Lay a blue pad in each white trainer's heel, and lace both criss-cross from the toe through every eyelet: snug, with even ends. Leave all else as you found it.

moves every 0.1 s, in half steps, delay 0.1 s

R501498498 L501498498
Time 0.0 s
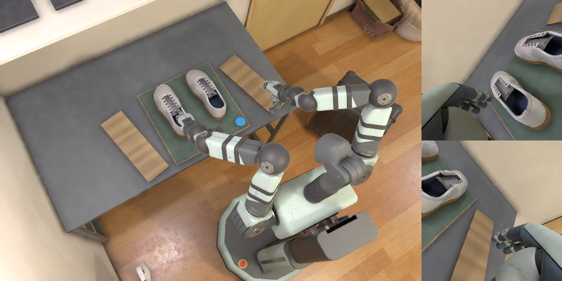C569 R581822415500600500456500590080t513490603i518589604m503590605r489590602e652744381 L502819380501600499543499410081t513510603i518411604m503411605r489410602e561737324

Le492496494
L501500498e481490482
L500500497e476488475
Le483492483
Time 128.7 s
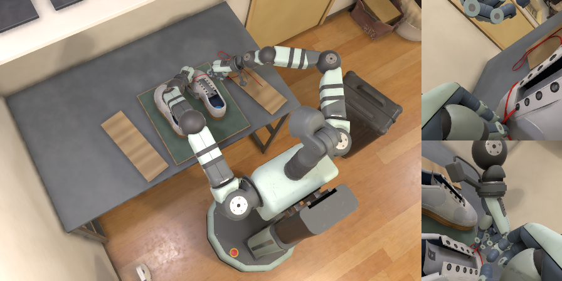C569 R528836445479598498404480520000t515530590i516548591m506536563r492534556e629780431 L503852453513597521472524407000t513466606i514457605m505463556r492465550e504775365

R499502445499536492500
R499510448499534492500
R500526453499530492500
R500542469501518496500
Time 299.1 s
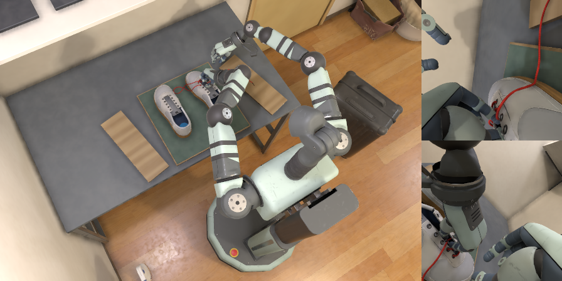C569 R530833463473595486410470467008t513524605i513554605m506536563r492534556e615781430 L519851446458589481539498408002t513471605i513450606m505463562r492466555e528784376

L495512493
L495510493
hold
hold
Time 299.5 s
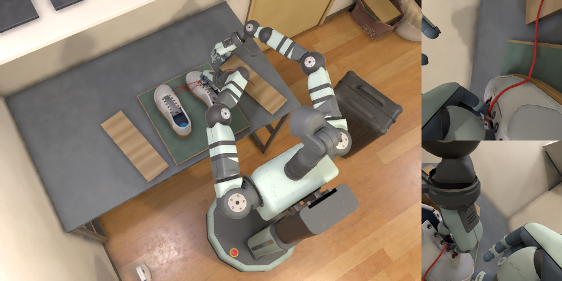C569 R530833463473595486411470467008t513524605i513554605m506536563r492534556e615781430 L518854446458589481539499408002t513471605i513450606m505463562r492466555e527785376

Lt500497500i500502500
Lt500494500i501506500
L498502496t500494500
Lt500494500i501507499
Lt500494500i501508498
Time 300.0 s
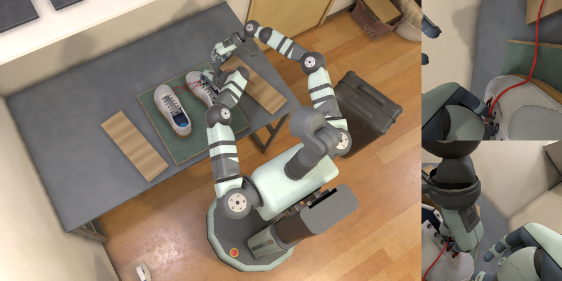C569 R530833463473595486410470467008t513524605i513554605m506536563r492534556e615781430 L518854446458589481539499408000t513466605i514453606m505463562r492466555e527785376

Lt500493499i501508498
Lt500494498
Lt501489497i502512496m500500497r500500498
hold
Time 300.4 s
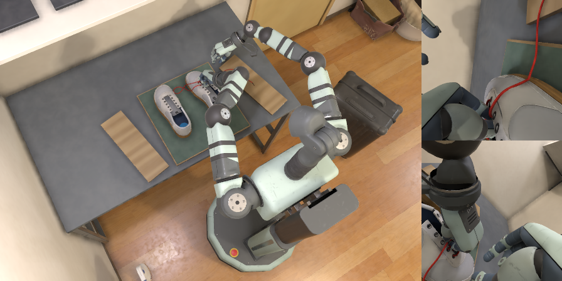C569 R530833463473595486411470467008t513524605i513554605m506536563r492534556e615781430 L517854446458589481539499408000t513463605i514455606m505463562r492466555e527786376

L502500494499502494500r500500497
L505498491502504488500m500500497
L506494489505508481500r500500498
L506492489510510475500m500500497r500500498
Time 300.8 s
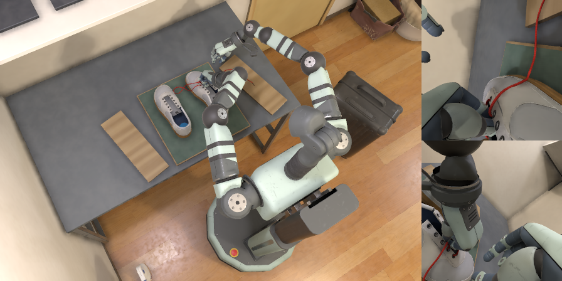C569 R530833463473595486411470467008t513524605i513554605m506536563r492534556e615781430 L518854445462591483537498407000t513463605i514456606m505463559r492466552e524785375

L503488490517510470500m500500497r500500498
L502486491520512467500r500500498
L499484492520514467500t501492497i502509497m500500498r500499498
L498484493520512470500t500493497i501508497m500500499r500499499
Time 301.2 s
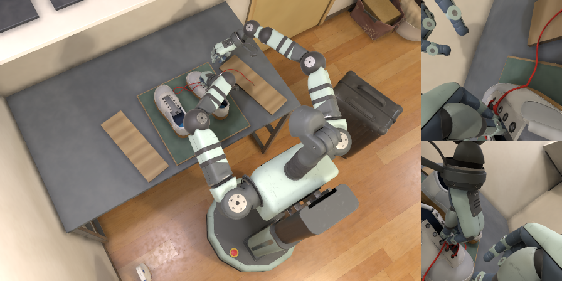C569 R530833463473595486410470467008t513524605i513554605m506536563r492534556e615781430 L520852445482598496529501404000t512463605i514456606m505463556r492466550e508781369

L499486494520510470500m500500501r500499500e427518453
L499488494521508468500t500492498r500500501e432528454
L498490496524506468500
L500490497524504468500i501506498r500500501
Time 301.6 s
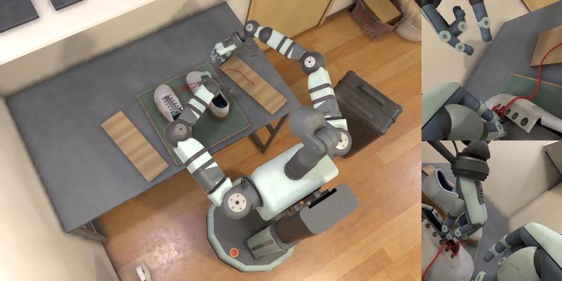C569 R530833463473595486410470467008t513524605i513554605m506536563r492534556e615781430 L520849445504599511523510403000t512466606i514459605m505463557r492465550e492783359

L501490498524502468500t501488497i501507498
L504488501522498467500
L503488503521494468500
L505490504519492471500
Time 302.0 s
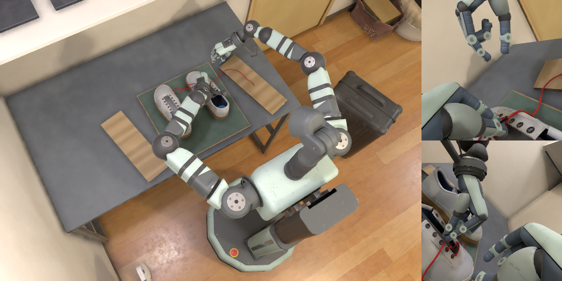C569 R530833463473595486410470467008t513524605i513554605m506536563r492534556e615781430 L521846445526593527526520406000t512465606i514458605m505462557r492465550e482790350

L503492503513494477500
L503494500507496485500
L503496500504498493500
hold
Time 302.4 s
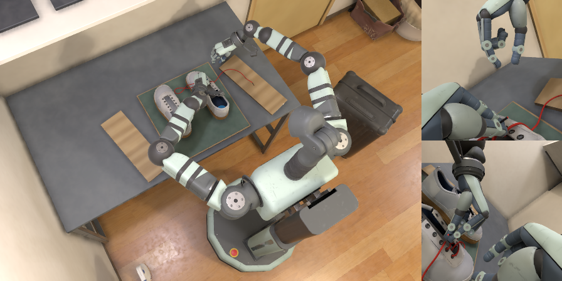C569 R530833463473595486410470467008t513524605i513554605m506536563r492534556e615781430 L522845446538586535533523408000t512464606i514457605m505462557r492465550e479794345

L501498498
hold
L500498497501500498500
L500494497503496497500
L500490497505492491500e494516495
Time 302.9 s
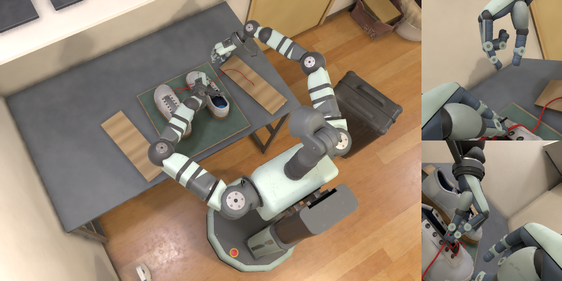C569 R530833463473595486410470467008t513524605i513554605m506536563r492534556e615781430 L522844447539585536534523409000t512464606i514457605m505462557r492465550e479795345

L500484497508488484500
L498480499512482476500
L497476500514478473500
L498472499514478470500
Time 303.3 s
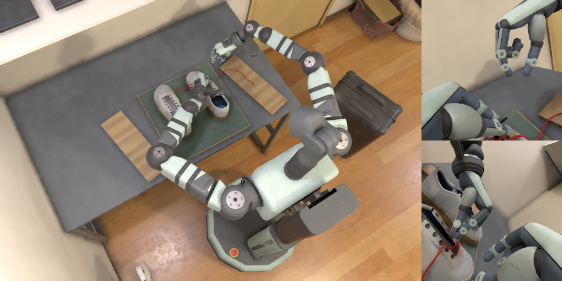C569 R530833463473595486410470467008t513524605i513554605m506536563r492534556e615781430 L522841447545577546546524414000t512464606i514457605m505462557r492465550e477798343

L498472499514478470500
L497468497516478472500
L497460497516478472500
L497448497516478472500
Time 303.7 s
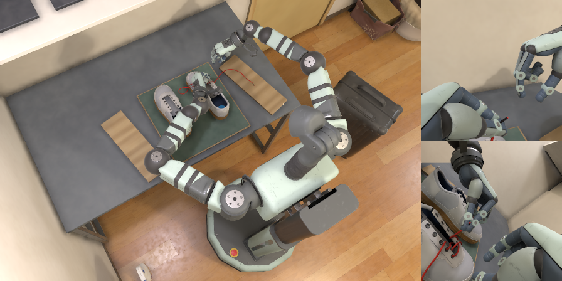C569 R530833463473595486410470467008t513524605i513554605m506536563r492534556e615781430 L521834447551561560563520425000t512464606i514457605m505462557r492465550e475801340

L495424496513480475500e497498495
L495404493511484478500
L492390494510486482500
L492386494510488485500
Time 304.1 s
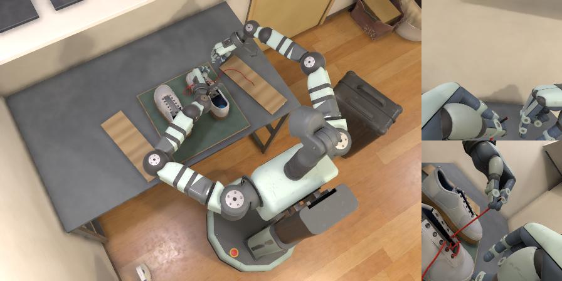C569 R530833463473595486410470467008t513524605i513554605m506536563r492534556e615781430 L520817447553546572576513436000t511464606i514457605m505462557r492465550e474800338

L491384492509488486500
L492384491507488485500
L494384492507488485500e511454512
L494386492507488485500
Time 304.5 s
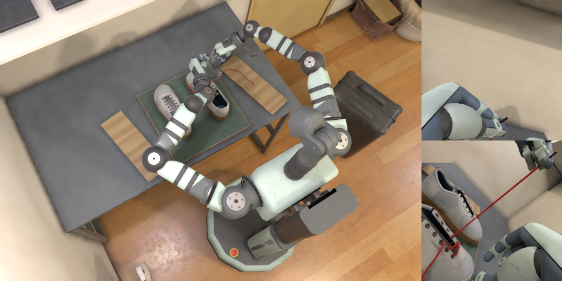C569 R530833463473595486410470467008t513524605i513554605m506536563r492534556e615781430 L518797446551538578581509442000t511464606i514457605m505462557r492465550e475789338

L492388494507488485500
L494392492507488485500
L495410493506492489500
L498432496504496495500
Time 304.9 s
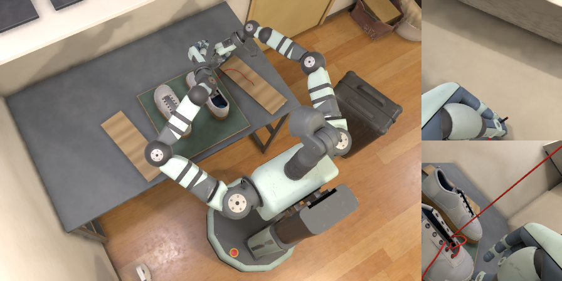C569 R530833463473595486410470467008t513524605i513554605m506536563r492534556e615781430 L516771445547527584587501451000t511464606i514457605m505462557r492465550e478778340

L500452497501498498500
L500466497
L501480498
Le502506504
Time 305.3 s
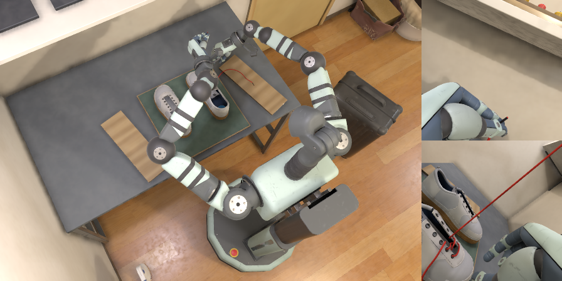C569 R530833463473595486410470467008t513524605i513554605m506536563r492534556e615781430 L516762445547526585587500452000t511464606i514457605m505462557r492465550e480772341

hold
hold
L501498496
hold
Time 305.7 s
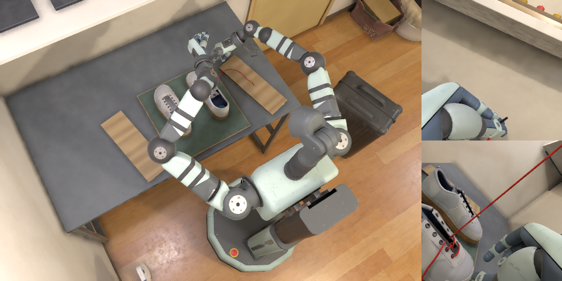C569 R530833463473595486410470467008t513524605i513554605m506536563r492534556e615781430 L516762445547526584587500451000t511464606i514457605m505462557r492465550e481772341

hold
L501496498
L501494498
L501492498
L501492496
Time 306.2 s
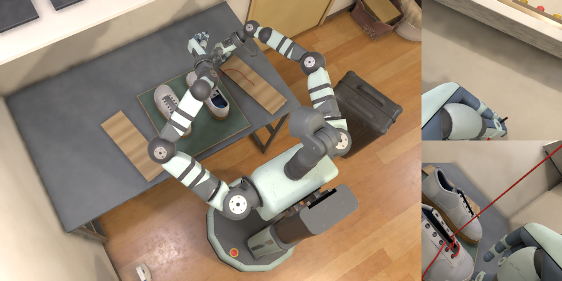C569 R530833463473595486410470467008t513524605i513554605m506536563r492534556e615781430 L516761445547526584587500452000t511464606i514457605m505462557r492465550e481772341

hold
hold
hold
R505494497497504503500 L501502498
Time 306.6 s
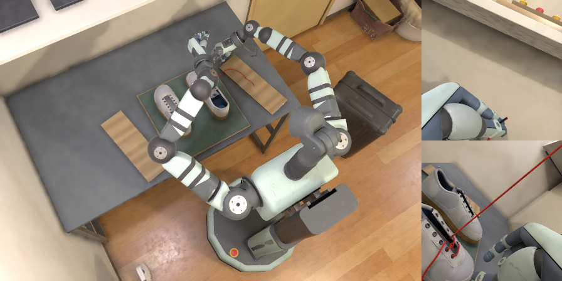C569 R530833463473595486410470467008t513524605i513554605m506536563r492534556e615781430 L516761445547526584587500451000t511464605i514457605m505462557r492465550e481772341

R508488496492506504500 L501506498
R512478495484512507500 L503508497
R515472494475516511500 L503508497
R519468495471520513500
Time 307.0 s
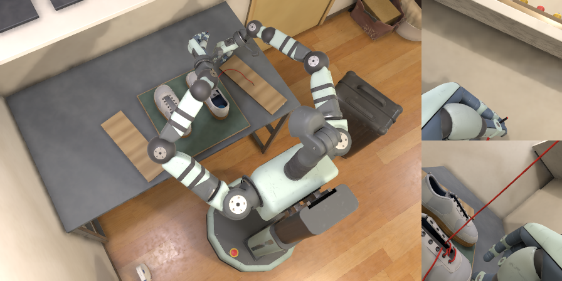C569 R531830462468593480410464476008t513524605i513554605m506536563r492534556e618781430 L516762445547526585587500452000t511464605i514457605m505462557r492465550e481772341

R521468494471520513500 L501502498
R521466494470520514500
R519466492470520514500
R519468492470520514500
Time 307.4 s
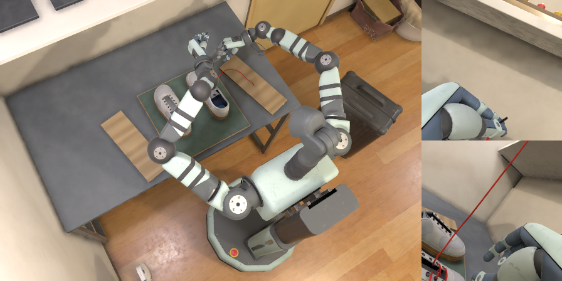C569 R535823461456583467412452497008t513524605i513554605m506536563r492534556e629783432 L516762445547526585587500452000t511464605i514457605m505462557r492465550e481773341

R519466492470520514500
R519466492470518514500
R518468491470518511500e544524497
R515468491470520511500
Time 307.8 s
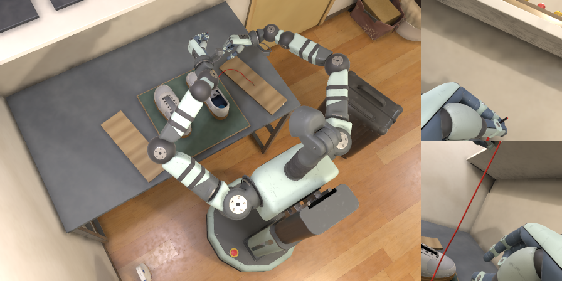C569 R538816460443570457418446520008t513524605i513554605m506536563r492534556e640786432 L516762445547526584587500452000t511464605i514457605m505462557r492465550e481773341

R513466490470520514500
R512466489470520514500
R509466489471520513500
R505466488471520513500
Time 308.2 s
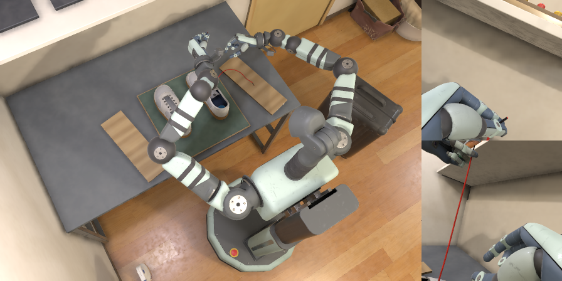C569 R541809458430554453428446543008t513524605i513554605m506536563r492534556e649790431 L516762445547526584587500452000t511464605i514457605m505462557r492465550e481773341

R500466487470520514500
R499466486470520514500
R499466486470520514500
R494462485470520514500
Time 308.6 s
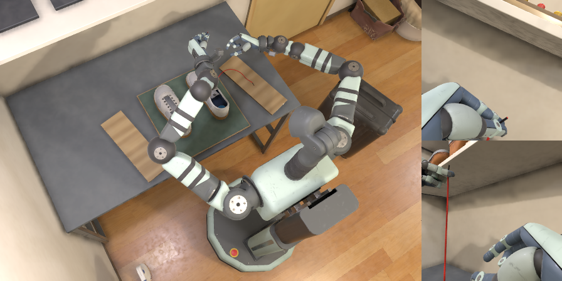C569 R540802456419537454441451564008t513524605i513554605m506536563r492534556e655792429 L516762445547526584587500452000t511464605i514457605m505462557r492465550e481773341

R491464485470520511500
R487464484471520513500
R484464482471520513500
R480462481470520514500
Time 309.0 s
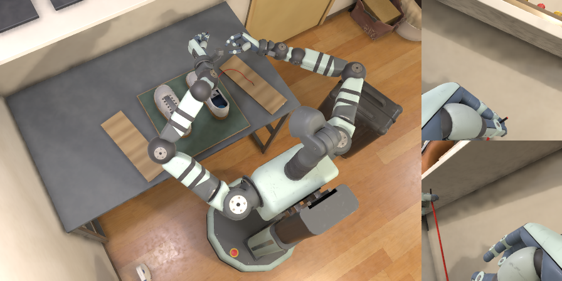C569 R539795454411521459454460579008t513524605i513554605m506536563r492534556e658793428 L516762445547526584587500452000t511464605i514457605m505462557r492465550e481773341

R477462481471520513500
R477462481471520513500
R475460480470520514500
R475460480470520514500e471498510
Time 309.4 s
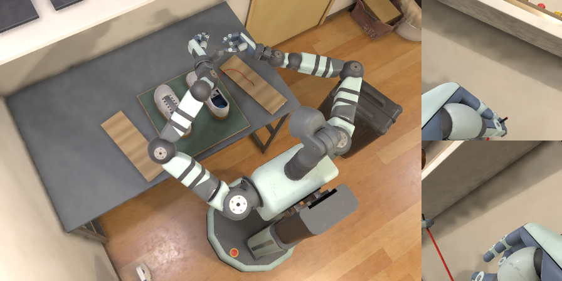C569 R533785451404503471471477593008t513524605i513554605m506536563r492534556e656792429 L516763445547526584587500452000t511464605i514457605m505462557r492465550e481773341

R474462481471520513500
R471464481473520511500
R468464482475518511500
R466474485484512507500
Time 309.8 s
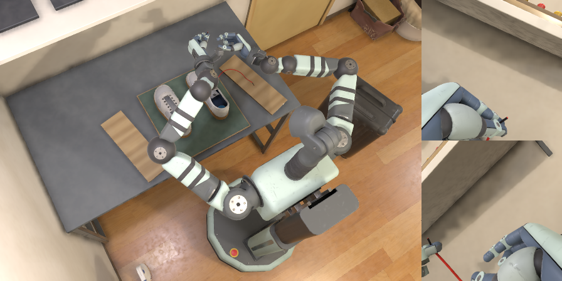C569 R528778448402489486486495599008t513524605i513554605m506536563r492534556e649790431 L516763445547526584587500452000t511464605i514457605m505462557r492465550e480773341

R469486490
R481494495
R494496498 L503498497
hold
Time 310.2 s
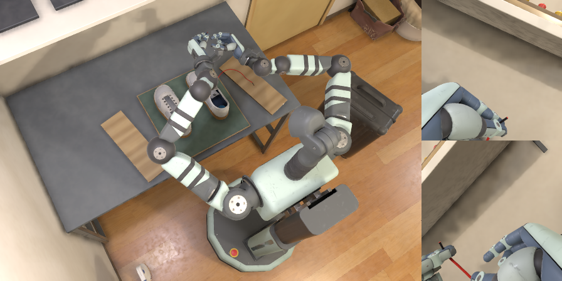C569 R522775447401486490490500599008t513524605i513554605m506536563r492534556e642787432 L516763445547526585587500452000t511464605i514457605m505462557r492465550e480773341

hold
hold
hold
hold
L500498497
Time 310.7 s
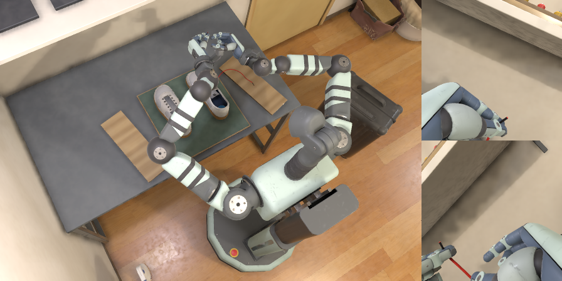C569 R522775447401486490490500599008t513524605i513554605m506536563r492534556e642787432 L516762445547526584587500452000t511464605i514457605m505462557r492465550e480773341

hold
L500498497
hold
L500500497
hold
R495498496
R488498493
R476496488
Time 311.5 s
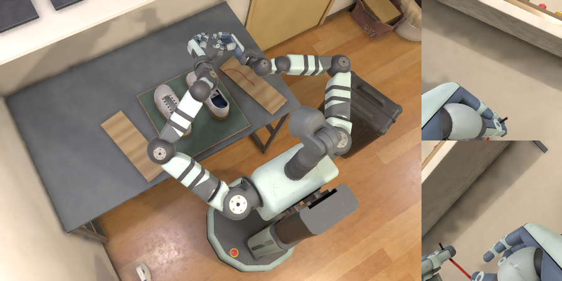C569 R522775447401486490490500599008t513524605i513554605m506536563r492534556e641787432 L515763445547526585587500452000t511464605i514457605m505462557r492465550e480773341

R466494485
R462492484
R468494489
R481496495
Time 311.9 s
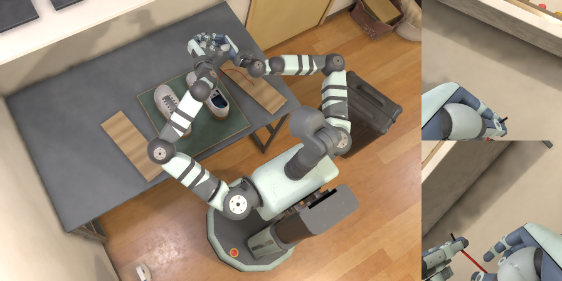C569 R516774444401486490490500599008t513524605i513554605m506536563r492534556e635786432 L515763445547526585587500452000t511464605i514457605m505462557r492465550e480773341

hold
hold
R503498497
hold
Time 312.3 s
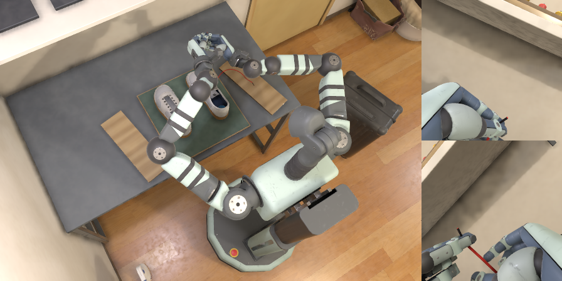C569 R513774444401486490490500599008t513524605i513554605m506536563r492534556e632786432 L515763445547526584587500452000t511464605i514457605m505462557r492465550e480773341

hold
Rt500505500i500498501
Rt500506500i500497501
Rt500506500i500496500
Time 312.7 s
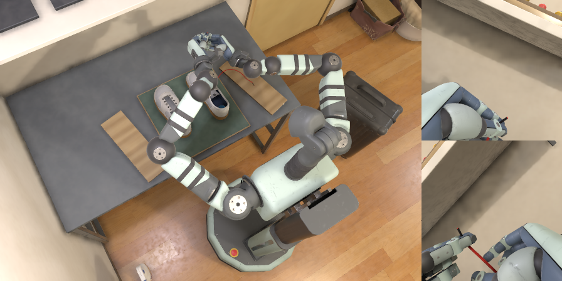C569 R513774444401486490490500599006t513526605i513554606m506536563r492534556e632786432 L515763445547526585587500452000t511464605i514457605m505462557r492465550e480773341

Rt500506500i500493500
Rt500505500i501493500
Rt500506500i501494500
Rt500503499i501496499
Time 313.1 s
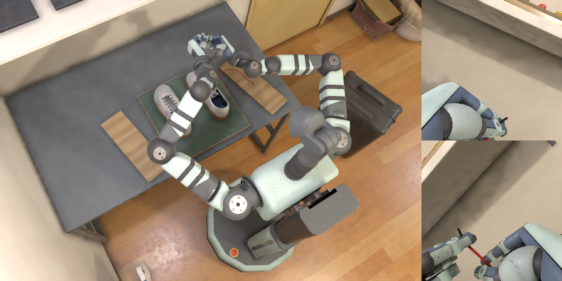C569 R513774444401486490490500599000t513533605i514547606m506536563r492534556e632786432 L515763445547526585587500452000t511464605i514457605m505462557r492465550e480773341

Rt500507497i501492497m500500498r500500498
Rt500507497i501491497m500500497
Rt500505498i500494498r500500497
Rt501506499i501493498m500500497
Rm500500497r500500498
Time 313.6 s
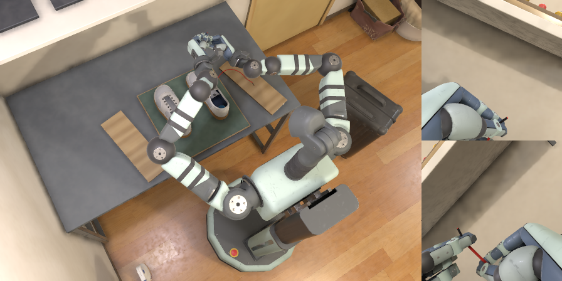C569 R513774444401486490490500599000t512536604i514543605m506536560r492534553e632786432 L515763445547526585587500452000t511464605i514457605m505462557r492465550e480773341

Rr500500498
Rm500500498
Rt501507498m500501498r500501498
Ri501493498 L499496494t502492498i501507498m500501501r500500501
L497496487t502500499i500500499m500501503r500501502
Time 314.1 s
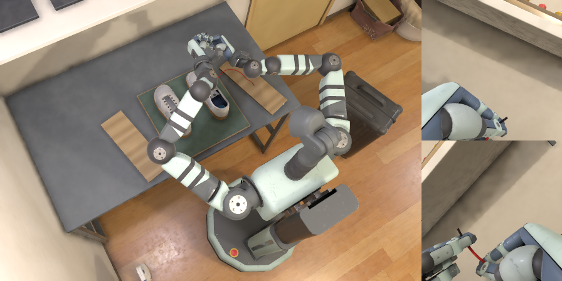C569 R513774444401487490490500599000t513536605i514543606m506537557r492534551e632786432 L515763445547526585587500452000t511464605i514457605m505462557r492465550e480773341

L492492478t501509499i499491500m500501504r500501504
L487490471t501510499i498487501m500500504r500501504
R503500505501500498500i501493498 L480496468502504504500t501511498i498487499m500500503
R509504518504498495500 L474514466500512513500t500506499i499493499
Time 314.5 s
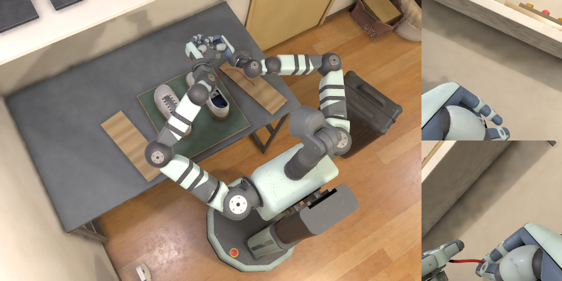C569 R513774444401487490490500599000t512535605i514543605m506537556r492535550e632786432 L513761440547526584587501451003t512472605i513449606m505463561r492466555e479772338

R517510542506496489500 L471530469499520520500t500503500i500498500e465542451
R526516569511494483500 L474540476498524524500e469550456
R535520589515494479500 L477544484498526527500
R539524597516492474500 L479544488500526528500
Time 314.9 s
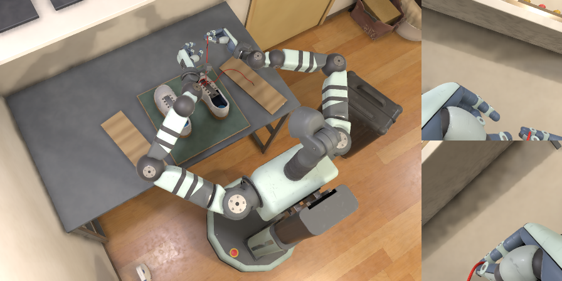C569 R517777454401496486486495599000t512535605i514543605m506537556r492535550e637786432 L507768435554533577579513440009t512476604i513445606m505464562r492466555e472779328

R541526598517492473500 L479546485500526528500
R537526593517492473500 L477544484500526528500
R533534576519490471500 L479544485500526528500
R527538556520490470500 L479544488501526527500
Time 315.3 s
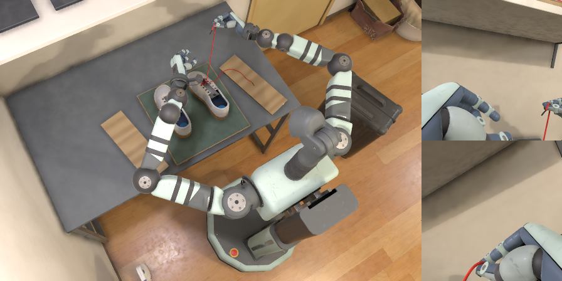C569 R525783475403517481479486597000t512535605i514543605m506537556r492535550e641784431 L503778432559545567562528427009t512476605i513445606m505464562r492466555e468787320

R520544535521490468500 L480544489500524526500
R515546520521490471500 L482544488498524527500
R511550509521490471500e486498501 L485546490498526527500
R509552502521490468500e487498500 L488546493500526528500
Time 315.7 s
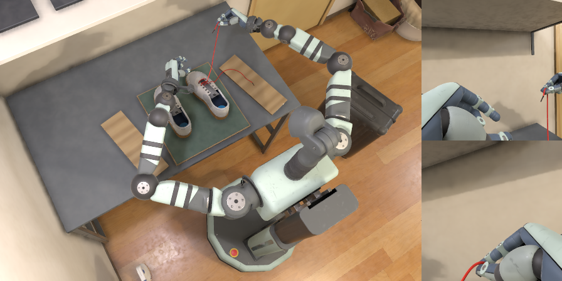C569 R529794482411541479468478592000t512535605i514543605m506537556r492535550e640782431 L498788430560557557542538418009t512476605i513445606m505464562r492466555e467790316

R508552496521490468500 L490546497500526528500
R508552496521490468500 L491546498500526528500
R507552495520492470500 L496546499498526527500
R507554495521492468500 L499546502498526527500
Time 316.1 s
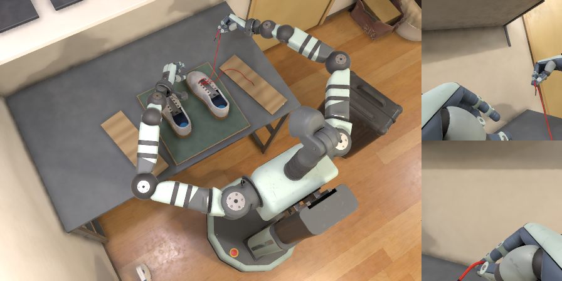C569 R530806482425563481456473585000t512535605i514543605m506537556r492535550e638780431 L496798429557568546517545412009t512476605i513445606m505464562r492466555e467791316

R505552494521490468500 L502546504498524527500
R506552492520490470500 L503548505500524528500e506506531
R504552483520490470500 L506548508500526528500
R502552473521490468500 L510550510500526528500
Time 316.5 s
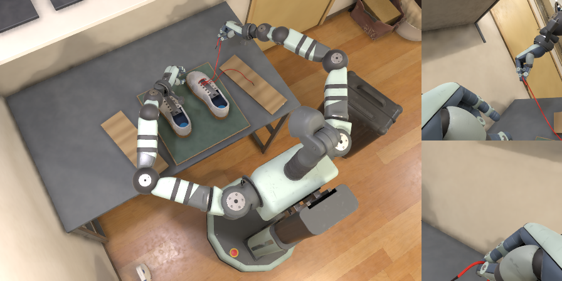C569 R532818481442580487444472578000t512535605i514543605m506537556r492535550e635778431 L496808430550579536492546411009t512476605i513445606m505464562r492466555e468791320

R498548462520490470500 L514548511500526528500
R495544449520492473500 L514550511498526527500
R490538440518492476500 L514548514498524527500
R489534434513494477500 L516550516500524528500
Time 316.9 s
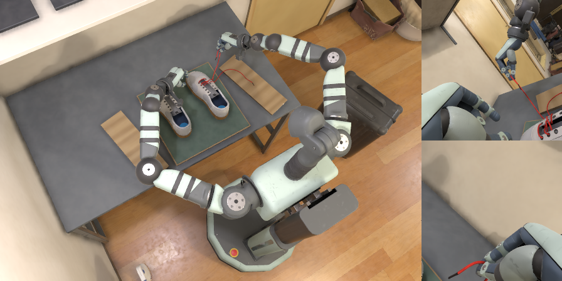C569 R531829473461592496433475570000t512535605i514543605m506537556r492535550e631774430 L498819433539588528467541415009t512476605i513445606m505464562r492466555e470790328

R488528433514494480500 L516548516501524527500
R488528430514494480500e467490493 L515546513500524526500
R488524439511494483500 L512538510501520521500
R490520450509496486500 L509528508500514516500
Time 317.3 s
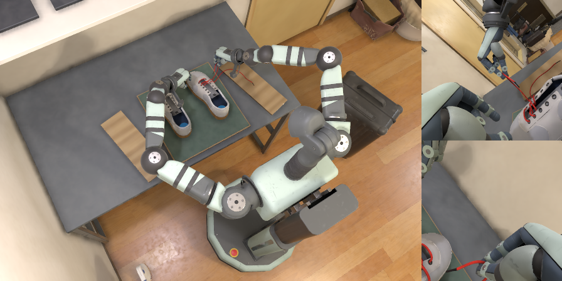C569 R529835459475597503427478565000t512535605i514543605m506537556r492535550e626770428 L500830436526594523446534423009t512476605i513445606m505464562r492466555e474788337

R494510469505498491500 L505514504500508510500
R500504484 L503504500
hold
hold
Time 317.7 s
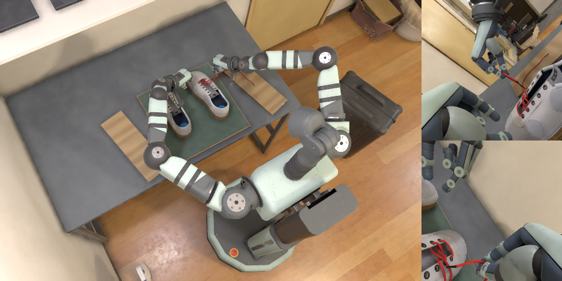C569 R528838454480598506425481563000t512535605i514543605m506537556r492535550e621769427 L501833437521595522440530426009t512476605i513445606m505464562r492466555e476788340

hold
hold
hold
L504498498
